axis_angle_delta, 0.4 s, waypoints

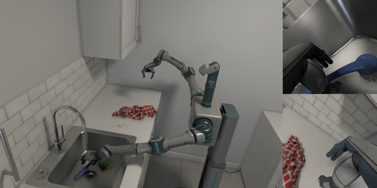R 488 -299 1235, 0 0 -100, 98 -18 0, 48, tips 15 16 122, 24 80 123, 6 80 123, -8 31 78, -18 32 70. L 795 257 774, 25 -5 -97, -96 11 -25, 45, tips 15 -17 122, 21 -78 123, 4 -77 123, -13 -78 119, -27 -80 107. Camera 317 1232 1881, 12 -88 -47, -98 -17 5

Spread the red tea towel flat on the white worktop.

right position: 0.4 0.2 -1.1; rotation: -0.11 -0.57 0.81 6.0; gripper: 4.9; thumb: 0.0 -0.1 0.0; index: 0.0 0.0 0.0; middle: 0.0 0.0 0.0; ring: -0.1 0.0 0.0; little: 0.0 0.0 0.0
left position: 0.0 -0.1 0.2; gripper: 4.6; thumb: 0.0 0.1 0.0; index: 0.0 0.0 0.0; middle: 0.0 0.0 0.0; ring: 0.0 0.1 0.1; little: 0.0 0.0 0.0
